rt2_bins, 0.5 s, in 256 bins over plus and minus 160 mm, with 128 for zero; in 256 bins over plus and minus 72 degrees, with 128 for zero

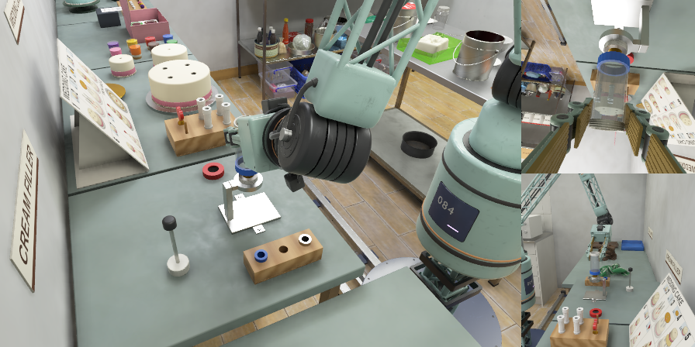R 630 -176 242, -7 -87 -48, 100 -8 0, 52. Camera 870 420 652, -32 -71 -63, -91 41 1

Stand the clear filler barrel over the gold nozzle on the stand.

0 128 128 119 128 128 128 192
